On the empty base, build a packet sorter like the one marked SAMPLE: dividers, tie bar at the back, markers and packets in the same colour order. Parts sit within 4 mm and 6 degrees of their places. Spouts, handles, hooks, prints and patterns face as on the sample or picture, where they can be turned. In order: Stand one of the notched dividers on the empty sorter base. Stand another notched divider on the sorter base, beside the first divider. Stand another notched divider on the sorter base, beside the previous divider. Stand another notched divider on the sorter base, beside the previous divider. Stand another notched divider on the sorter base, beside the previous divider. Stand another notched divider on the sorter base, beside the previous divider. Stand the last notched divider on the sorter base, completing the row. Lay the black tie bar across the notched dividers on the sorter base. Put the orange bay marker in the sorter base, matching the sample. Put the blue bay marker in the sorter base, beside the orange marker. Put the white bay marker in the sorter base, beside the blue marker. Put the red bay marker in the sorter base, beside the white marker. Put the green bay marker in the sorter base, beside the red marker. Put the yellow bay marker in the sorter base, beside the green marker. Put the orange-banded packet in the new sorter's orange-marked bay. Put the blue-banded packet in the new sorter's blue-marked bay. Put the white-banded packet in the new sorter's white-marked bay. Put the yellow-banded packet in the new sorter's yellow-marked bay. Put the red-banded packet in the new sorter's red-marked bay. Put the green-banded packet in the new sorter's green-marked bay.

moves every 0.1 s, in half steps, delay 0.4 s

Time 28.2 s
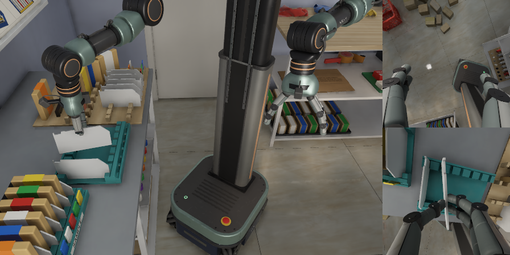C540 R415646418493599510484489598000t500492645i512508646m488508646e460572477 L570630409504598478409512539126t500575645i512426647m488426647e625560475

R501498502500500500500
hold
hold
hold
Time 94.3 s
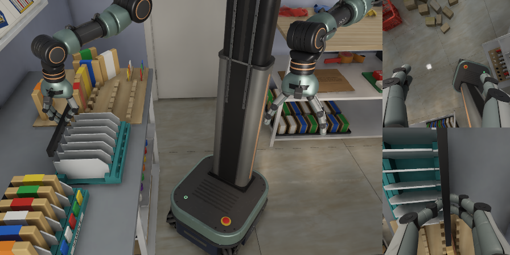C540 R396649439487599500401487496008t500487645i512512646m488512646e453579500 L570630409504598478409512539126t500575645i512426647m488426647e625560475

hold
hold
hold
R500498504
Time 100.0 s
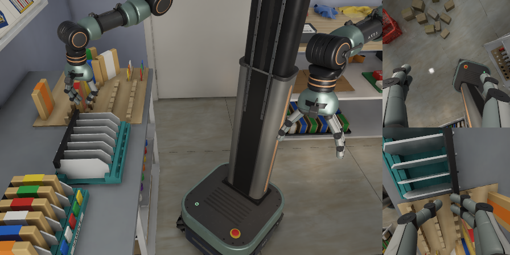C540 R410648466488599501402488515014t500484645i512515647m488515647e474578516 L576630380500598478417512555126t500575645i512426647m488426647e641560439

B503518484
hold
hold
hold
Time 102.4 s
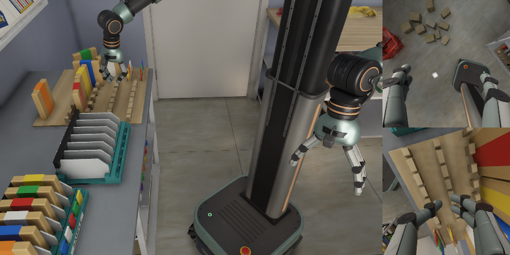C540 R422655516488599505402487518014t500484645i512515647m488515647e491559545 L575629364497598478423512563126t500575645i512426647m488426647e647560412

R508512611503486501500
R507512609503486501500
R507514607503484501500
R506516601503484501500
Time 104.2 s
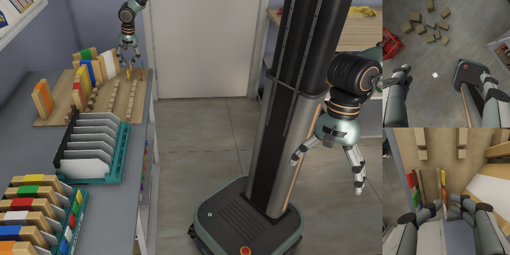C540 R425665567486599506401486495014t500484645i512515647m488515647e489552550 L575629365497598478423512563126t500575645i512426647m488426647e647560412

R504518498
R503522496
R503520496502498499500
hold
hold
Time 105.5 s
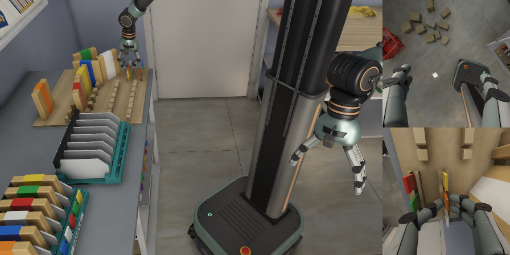C540 R426670567486599506401487494008t500487645i512512647m488512647e488557545 L576629365497598478423512563126t500575645i512426647m488426647e647560412

Rt500507496i500495497m500496497
Rt500512494i500493496m500493496
hold
Ri500492496m500492497
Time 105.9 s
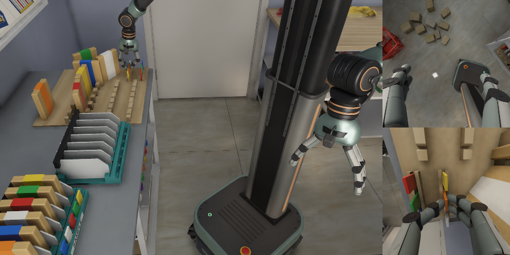C540 R426670567486599506401487494002t500489646i512508648m488508647e488557545 L576629365497598478423512563126t500575645i512426647m488426647e647560412

hold
hold
R500472500
R500444500
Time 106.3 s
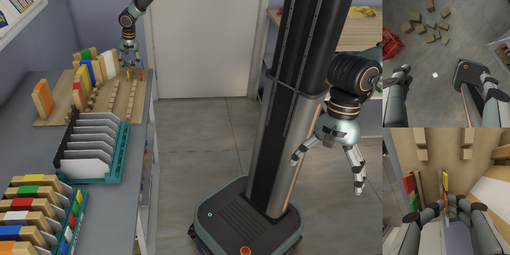C540 R426670567486599506401487494000t500491645i512508647m488508646e488557545 L575629365497598478423512563126t500575645i512426647m488426647e647560412

R501420497500498500500
R502412486500492500500
R504414461500478500500
R506430433499464498500
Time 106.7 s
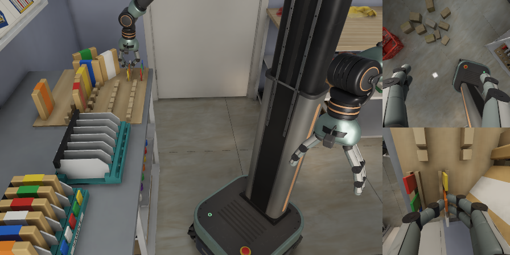C540 R426665567486599507401487494000t500491645i512508646m488508646e490552551 L575629365498598478423512563126t500575645i512426647m488426647e647560412

R510456404499448498500
R514480389497438499500
R514490380498430501500
R512494381500430500500
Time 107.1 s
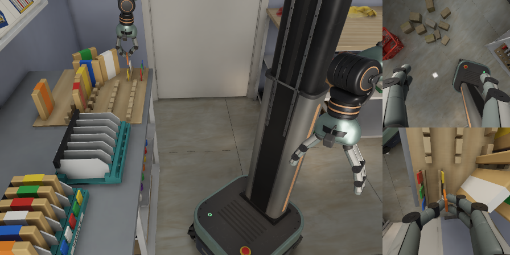C540 R426650562485599506402486484000t500491645i512508646m488508646e484528561 L576629365497597478423512563126t500575645i512426647m488426647e647560412

R513498383500432500500
R513498383498432501500
R512498381498430501500
R511498378500430500500
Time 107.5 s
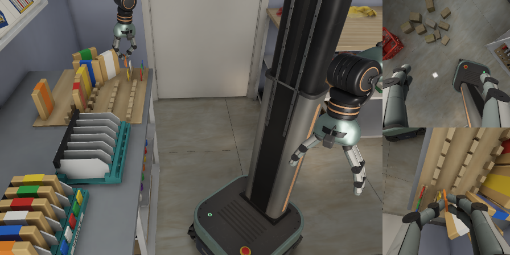C540 R428646539485599498419487443000t500491645i512508646m488508646e482527561 L575629364498598478423512563126t500575645i512426647m488426647e647560412

R511498382500432500500
R511498382500430500500
R511498382500432500500
R511500382500432500500
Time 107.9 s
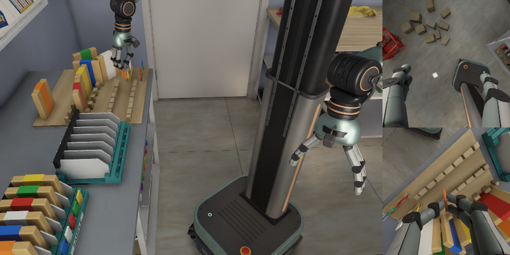C540 R431646512488599491461486409000t500491645i512508646m488508646e489542557 L576629365497597478423512563126t500575645i512426647m488426647e647560412

R512500381500430500500
R512500381500430500500
R511500382500432500500
R512502379500430500500
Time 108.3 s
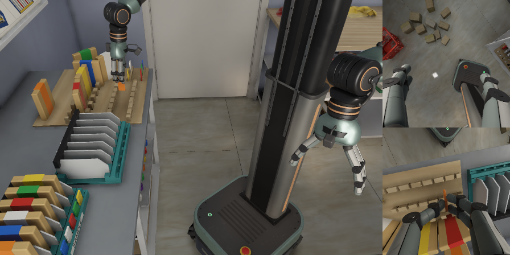C540 R433646488494599486508487401000t500491645i512508646m488508646e495562543 L576629365497598478423512563126t500575645i512426647m488426647e647560412

R510508380500430500500
R511512382500430500500
R511516382500430500500
R512518386500432500500
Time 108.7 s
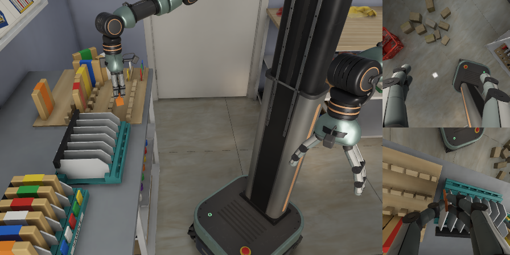C540 R435646466501599485549486414000t500491645i512508646m488508646e497577519 L576629364497598478423512563126t500575645i512426647m488426647e647560412

R511524384498432501500
R512528386498432501500
R511530397500438500500
R509530412501446502500
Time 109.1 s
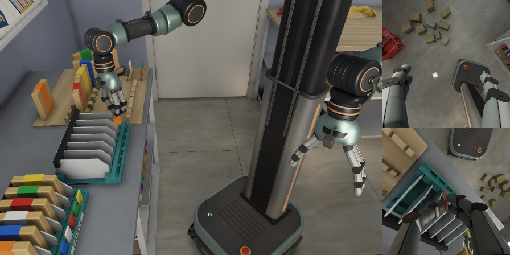C540 R437649442508599487584486447000t500491645i512508646m488508646e496581492 L575630364497598478423512563126t500575645i512426647m488426647e647560412

R508532437499462503500
R503532465498478501500
R503520488
hold
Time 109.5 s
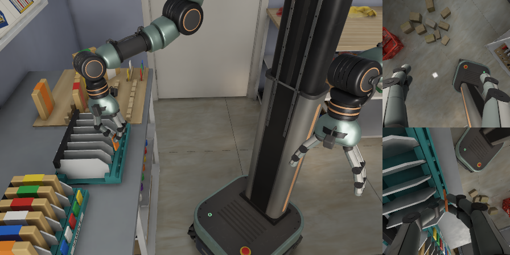C540 R439655419514599492598485490000t500491645i512508646m488508646e490576469 L576630364497598478423512563126t500575645i512426647m488426647e647560412

hold
R499498503500500500500
hold
hold
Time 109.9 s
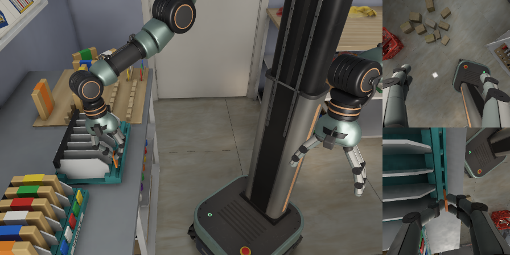C540 R440661412514599493599486505000t500491645i512508646m488508646e487573463 L575630364497598478423512563126t500575645i512426647m488426647e647560412

R501498502
hold
R504502503501502502500
R504512505500504504500
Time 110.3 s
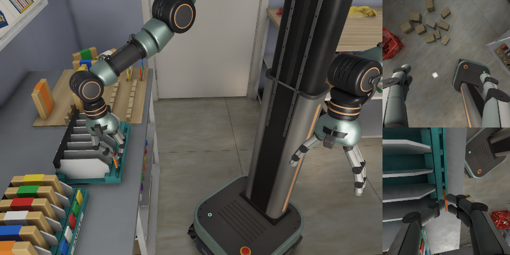C540 R439661412515599493599486505000t500491645i512508646m488508646e487572463 L576630364497598478423512563126t500575645i512426647m488426647e647560412

R506522504
R504528505
R503528501
R501526502
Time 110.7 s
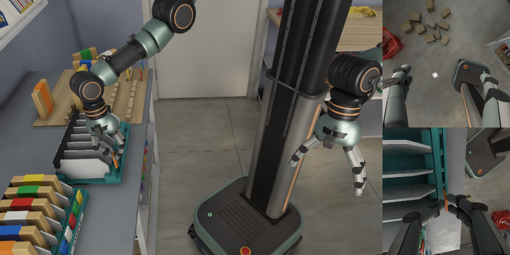C540 R440662412513599493599488503000t500491645i512508646m488508646e488573463 L576630364497598478423512563126t500575645i512426647m488426647e647560412

R501520502
hold
hold
hold
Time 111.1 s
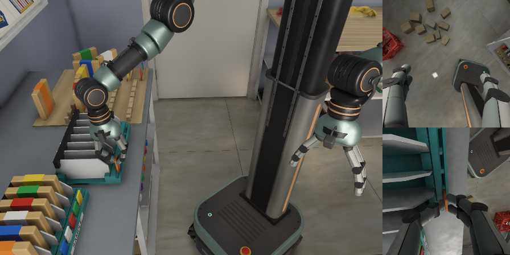C540 R440668412513599493599487503000t500491645i512508646m488508646e485571462 L575630364497598478423512563126t500575645i512426647m488426647e647560412

hold
hold
R502500504
hold
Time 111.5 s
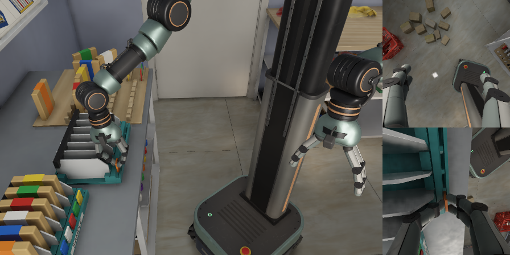C540 R440669412512599493599488503000t500491645i512508646m488508646e484570461 L576630364497598478423512563126t500575645i512426647m488426647e647560412

hold
R502498504
Rt500511495i500493497
hold
Rt500505498i500496499m500496499
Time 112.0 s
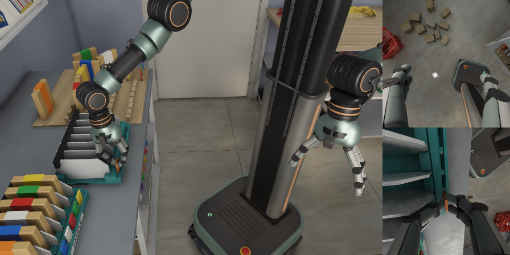C540 R440669412512599493599488503000t500491645i512508646m488508646e484570461 L575630364497598478423512563126t500575645i512426647m488426647e647560412

Rt500499500i500499500m500499500
Rt500498500i500501500m500501500
Rt500497500i500503500m500503500
Rt500497500i500504500m500504500
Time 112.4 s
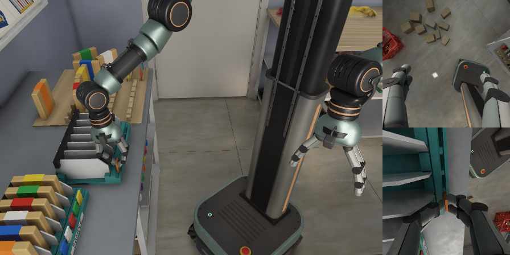C540 R440669413512599493599488503001t500491645i512508647m488508646e484570461 L576630364497598478423512563126t500575645i512426647m488426647e647560412

Rt500496500i500505500m500505500
hold
hold
hold
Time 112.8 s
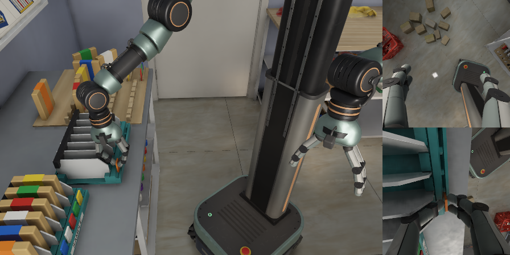C540 R440669413513599493599488503008t500487645i512512647m488512647e484570461 L576630364497598478423512563126t500575645i512426647m488426647e647560412

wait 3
R501472502500502500500
R501446506500504500500
R501430521501510502500
R502428541501520502500
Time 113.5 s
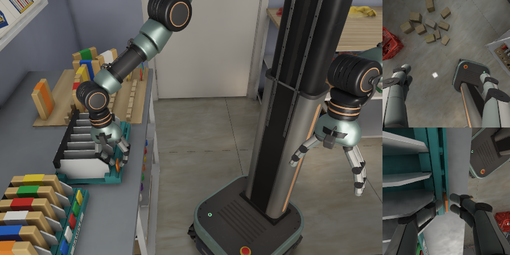C540 R440669413513599493599488503013t500484645i512514647m488515647e484570461 L576630364497598478423512563126t500575645i512426647m488426647e647560412

R502444570500536500500
R501466597500552500500
R500488617502562499500
R500500622502564499500
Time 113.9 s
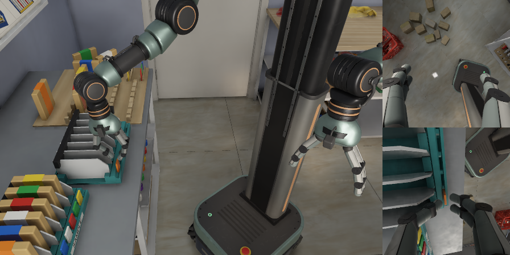C540 R440659415511599493599488498013t500484645i512514647m488515647e493577469 L575630364497598478423512563126t500575645i512426647m488426647e647560412

R501506623502564499500
R502506621502564499500
R503506623502566499500
R502506621500566500500
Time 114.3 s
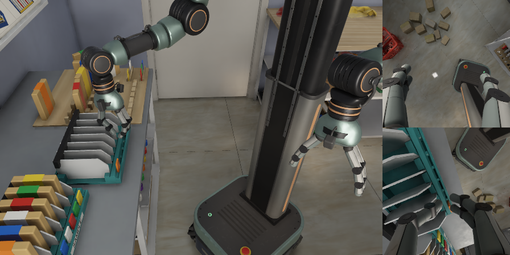C540 R440653435508599490592489462013t500484645i512514647m488515647e499582490 L576630364497598478423512563126t500575645i512426647m488426647e647560412

R500506617500564500500
R501506619501564497500
R502506616501564497500
R502506621502566499500
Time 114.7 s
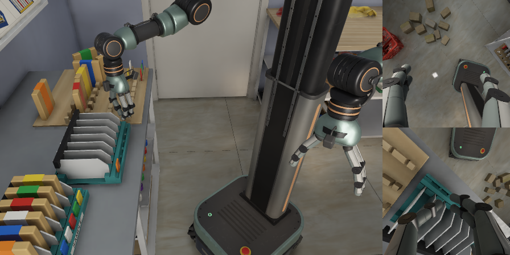C540 R440654459503599488565489425013t500484645i512515647m488515647e502579515 L576630364497598478423512563126t500575645i512426647m488426647e647560412

R499506615502564499500
R500506617502564499500
R500506617499564498500
R501506619499566498500
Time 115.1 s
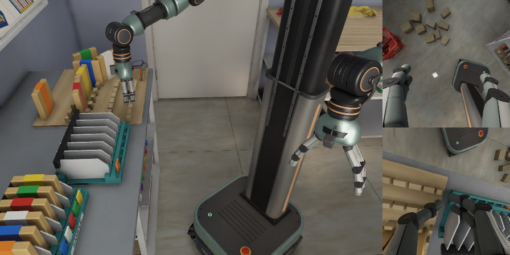C540 R441656487498599489519489402013t500484645i512515647m488515647e501568538 L575629364497598478423512563126t500575645i512426647m488426647e647560412

R501506619499566498500
R503506618502566499500
R502506616502564499500
R501506619501564497500
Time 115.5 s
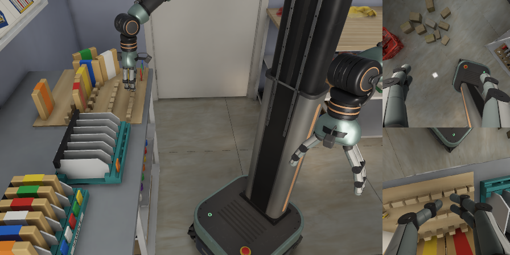C540 R440657508495599490480489403013t500484645i512515647m488515647e498554552 L576629364497598478423512563126t500575645i512426647m488426647e647560412

R501506619499564498500
R501506615500564500500
R501506619500566500500
R500506617499564498500
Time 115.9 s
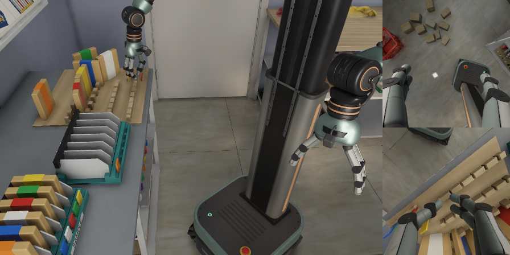C540 R441659536492600494434490426013t500484645i512515647m488515647e495542559 L576629365497598478423512563126t500575645i512426647m488426647e647560412

R501506610499560498500
R501510601500556500500
R500514575500542500500
R501518548500528500500
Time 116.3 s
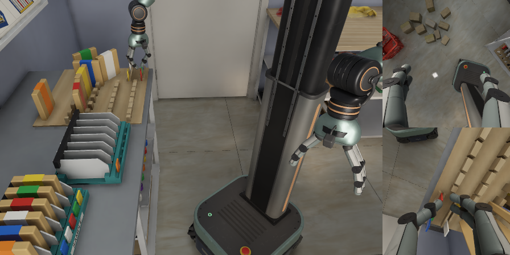C540 R441660557491600497410490458013t500484645i512515647m488515647e494539561 L576629365497598478423512563126t500575645i512426647m488426647e647560412

R500514524500514500500
hold
hold
hold
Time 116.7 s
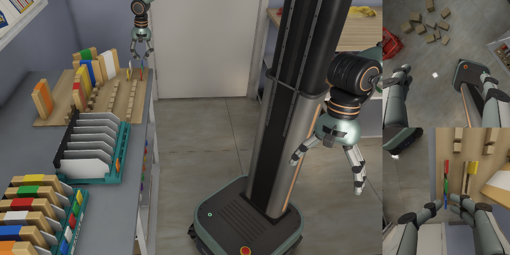C540 R441663577491600499401491494013t500484645i512515647m488515647e494545557 L576629365497597478423512563126t500575645i512426647m488426647e647560412

hold
hold
R500498496
hold
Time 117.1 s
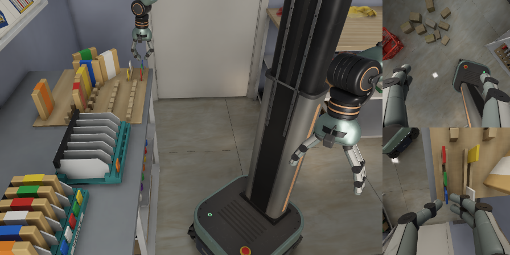C540 R441664579491600499400491496013t500484645i512515647m488515647e494547556 L576629365497597478423512563126t500575645i512426647m488426647e647560412

hold
hold
R499508498
R499520498502500499500
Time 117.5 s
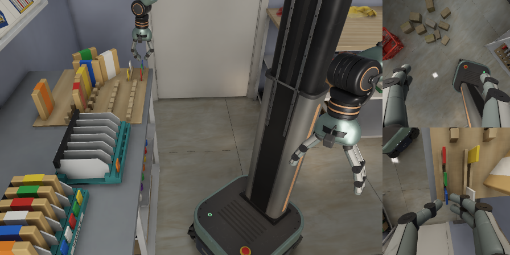C540 R441664578491600499400491496013t500484645i512515647m488515647e494547556 L576629365497597478423512563126t500575645i512426647m488426647e647560412

R498526496
R498522496
R499512498
R501504497
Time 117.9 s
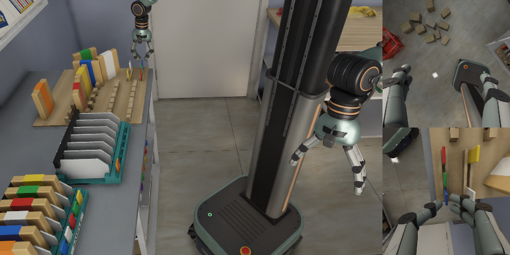C540 R440666578491600500400491496013t500484645i512515647m488515647e494550554 L576629365497597478423512563126t500575645i512426647m488426647e647560412

hold
Rt500504500i500495500m500495500
Rt500505500i500494500
Rt500505500i500494500m500495500
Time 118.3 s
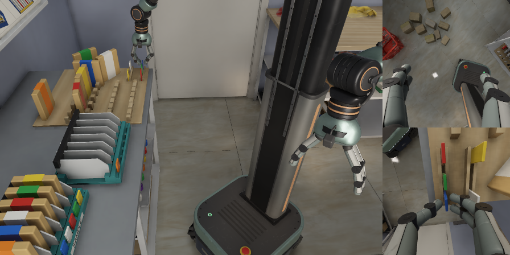C540 R440670578491600500400491496013t500484645i512515647m488515647e492554550 L575629365497598478423512563126t500575645i512426647m488426647e647560412

Rt500505500i500494500m500494500
Rt500505500i500494500m500494500
Rt500501499i500498499m500499499
Rt500505497i500496497m500496497
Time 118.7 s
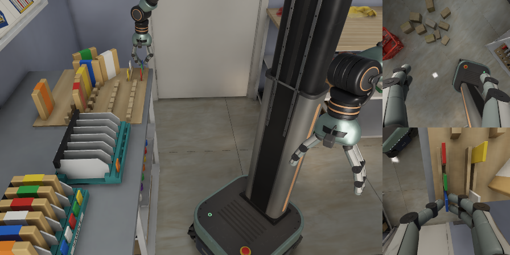C540 R440670578491600500400491496005t500489645i512510647m488510647e492554550 L576629365497597478423512563126t500575645i512426647m488426647e647560412

Rt500509495i500493496m500494496
Rt500511495i500492496m500492497
hold
hold
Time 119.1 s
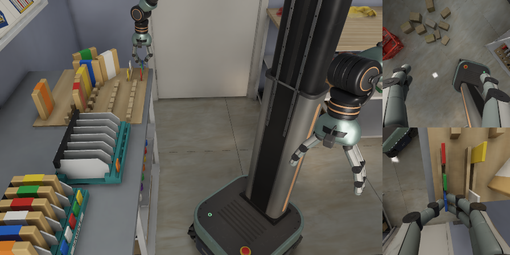C540 R440670578491600500400491496002t500490645i512508647m488508646e492554550 L576629365497598478423512563126t500575645i512426647m488426647e647560412

R500472500
R500446500
R497424495500496500500
R496418482500490500500
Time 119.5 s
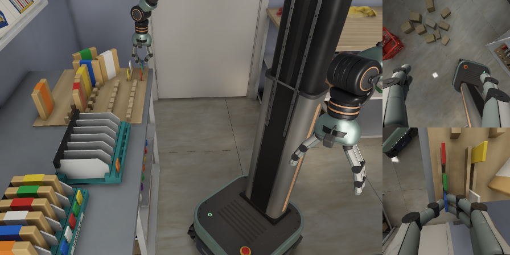C540 R440670578491600500400491496000t500490645i512507646m488508647e492554550 L576629365497597478423512563126t500575645i512426647m488426647e647560412

R491418458500478500500
R485432432499466498500
R481454405499454498500
R477474391499446498500
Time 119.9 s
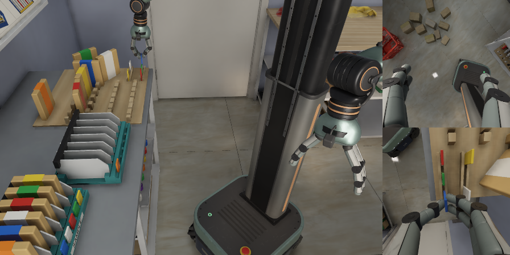C540 R439657577491600500401491493000t500490645i512507646m488508647e492537561 L576629365497597478423512563126t500575645i512426647m488426647e647560412

R477488387499440498500
R477492387498440501500
R485494388498440501500
R489494388498442501500
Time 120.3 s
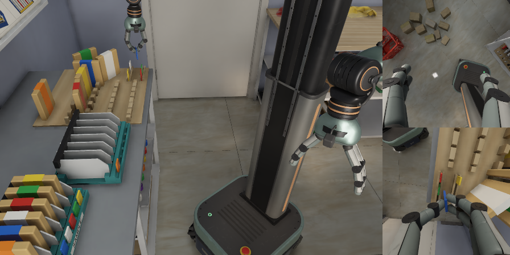C540 R436647560492600498407492464000t500490645i512507646m488508647e479519561 L575629365498597478423512563126t500575645i512426647m488426647e647560412

R490496385500442500500
R493498386500442500500
R496498385498442501500
R499500385498442501500
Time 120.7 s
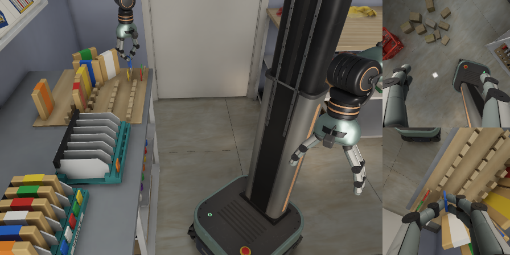C540 R432646536494600494431492428000t500490645i512507646m488508647e482526561 L576629365497597478423512563126t500575645i512426647m488426647e647560412

R502500382500440500500
R503500386500442500500
R503500384500442500500
R503502384500442500500
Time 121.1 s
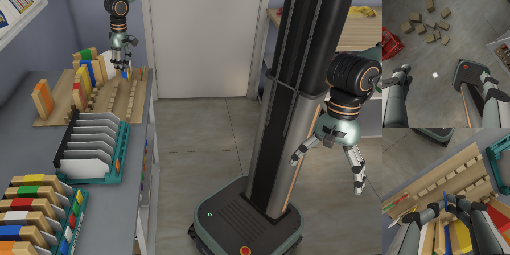C540 R430646510497600491471491405000t500490645i512507646m488508647e488545555 L575629365498598478423512563126t500575645i512426647m488426647e647560412

R503502386500442500500
R505502385500440500500
R507502384500436500500
R509504387500434500500
